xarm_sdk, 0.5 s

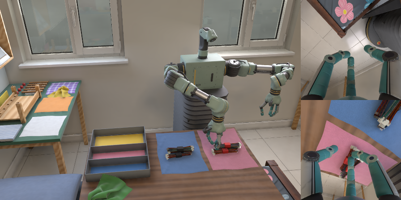R 564 -68 95, 0 0 -100, -100 5 0, 28, tips 0 -45 147, 9 5 147, -8 5 147. L 324 388 100, 0 0 -100, -19 -98 0, 28, tips 0 45 147, 9 -5 147, -9 -5 147. Base. Camera 1656 -543 973, -88 10 -47, 12 99 -2
right.set_servo_cartesian([563.5, -68.4, 94.6, 180.0, -0.2, -92.7])
right.set_gripper_position(165)
right.move_thumb(0.0, -44.7, 146.6)
right.move_index(9.2, 5.4, 146.6)
right.move_middle(-8.4, 5.2, 147.0)
left.set_servo_cartesian([323.7, 387.9, 100.4, 179.9, 0.2, -10.8])
left.set_gripper_position(167)
left.move_thumb(0.0, 45.4, 146.9)
left.move_index(9.0, -5.1, 146.6)
left.move_middle(-8.7, -5.0, 147.0)
base.move(0.0, 0.0, 0.0)

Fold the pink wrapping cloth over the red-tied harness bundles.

right.set_servo_cartesian([577.2, -68.4, 92.2, 180.0, 0.0, -99.9])
right.set_gripper_position(166)
right.move_thumb(0.0, -44.9, 146.6)
right.move_index(9.5, 5.2, 146.7)
right.move_middle(-8.3, 5.0, 147.0)
left.set_servo_cartesian([392.1, 331.8, 108.2, 179.8, -0.1, 14.9])
left.move_index(8.9, -5.1, 147.1)
left.move_middle(-8.7, -5.6, 147.4)
base.move(-0.1, -0.1, 0.0)
